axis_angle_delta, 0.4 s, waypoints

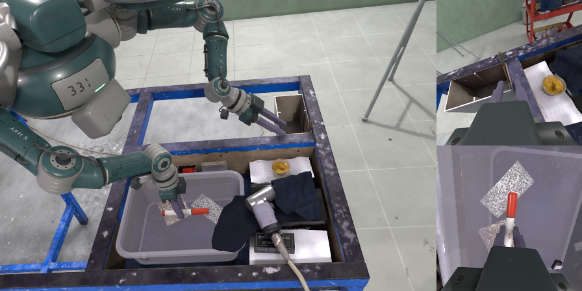R 278 51 19, 5 5 -100, 66 -75 0, 16. L 384 395 143, 59 47 -66, 50 -85 -16, 24. Camera 816 -241 850, -53 47 -70, 74 67 -11

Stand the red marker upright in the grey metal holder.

right position: 0.0 0.1 0.4; gripper: 0.9
left position: -0.1 -0.1 0.3; gripper: 3.4
